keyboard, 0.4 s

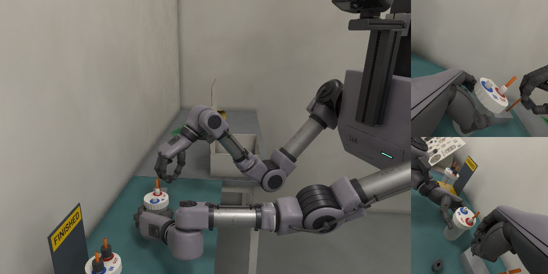R -114 449 876, -13 99 -3, -84 -13 -53, 16, tips 15 31 124, 22 61 125, 5 62 125, -12 43 56, -28 40 51. L -147 521 794, 0 27 96, 100 2 0, 56, tips 16 -13 124, 24 -84 125, 5 -85 125, -14 -83 122, -34 -77 109. Base. Camera 594, 0 33 94, 100 0 0

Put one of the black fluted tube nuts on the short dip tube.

R> a19 r32 s35 i2 q16 l4 x15 thumb -1 -1 -1 L> x15
